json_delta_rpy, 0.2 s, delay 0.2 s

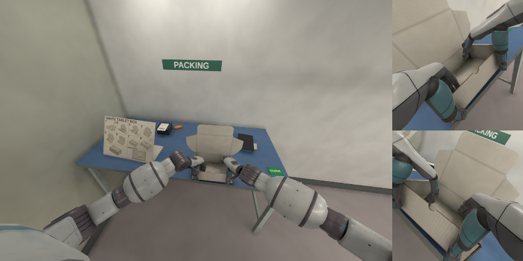R 690 2 847, 17 20 -96, 88 42 24, 119, tips 22 -13 152, 30 129 153, 6 130 154. L 641 152 836, 0 -15 -99, -97 23 -4, 60, tips 22 -17 153, 30 -98 155, 6 -98 154. Base. Head 17 36. Camera 133 25 1550, 78 23 -58, 29 -96 0

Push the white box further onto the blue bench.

{"right": {"position": {"x": 6.8, "y": 1.5, "z": 2.8}}, "left": {"position": {"x": 7.4, "y": 1.2, "z": 3.3}}}
